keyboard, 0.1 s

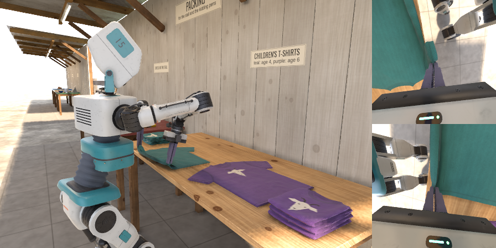R -95 457 1368, -24 96 -14, 84 28 48, 4. L -306 423 1614, -10 99 -5, -86 -12 -50, 4. Base. Camera 506, 0 18 98, 100 0 0

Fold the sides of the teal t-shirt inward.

R> d4 r3 w2 k1 j2 x3 L> d10 r7 w5 k1 j1 x3
